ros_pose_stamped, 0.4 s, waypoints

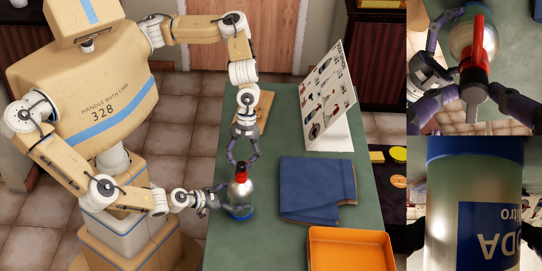R 483 134 81, 51 79 -34, -84 54 0, 79, tips 0 -49 146, 0 46 146. L 484 137 243, 10 -28 -96, 93 37 -1, 24, tips 0 20 145, 0 -21 146. Base. Camera 1022 -728 1326, -45 57 -69, 80 60 -4
right_pose: {position: {x: 0.4827, y: 0.1337, z: 0.0814}, orientation: {x: -0.391, y: 0.720, z: 0.276, w: 0.503}}
right_gripper: {position: 0.0787}
right_thumb: {thumb_x: 0.0000, thumb_y: -0.0494, thumb_z: 0.1456}
right_index: {index_x: 0.0000, index_y: 0.0459, index_z: 0.1462}
left_pose: {position: {x: 0.4836, y: 0.1365, z: 0.2427}, orientation: {x: 0.554, y: 0.819, z: -0.086, w: 0.122}}
left_gripper: {position: 0.0243}
left_thumb: {thumb_x: 0.0000, thumb_y: 0.0204, thumb_z: 0.1449}
left_index: {index_x: 0.0000, index_y: -0.0206, index_z: 0.1458}
base: {forward: 0.0000, left: 0.0000, turn_left: 0.000}

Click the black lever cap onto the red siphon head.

right_pose: {position: {x: 0.4829, y: 0.1333, z: 0.0815}, orientation: {x: -0.389, y: 0.721, z: 0.275, w: 0.503}}
right_gripper: {position: 0.0645}
right_thumb: {thumb_x: 0.0000, thumb_y: -0.0073, thumb_z: 0.1374}
right_index: {index_x: 0.0000, index_y: -0.0100, index_z: 0.1242}
left_pose: {position: {x: 0.4830, y: 0.1357, z: 0.2271}, orientation: {x: 0.557, y: 0.817, z: -0.086, w: 0.122}}
left_gripper: {position: 0.0097}
left_thumb: {thumb_x: 0.0000, thumb_y: -0.0128, thumb_z: 0.1269}
left_index: {index_x: 0.0000, index_y: 0.0266, index_z: 0.1158}
base: {forward: 0.0002, left: -0.0005, turn_left: -0.001}
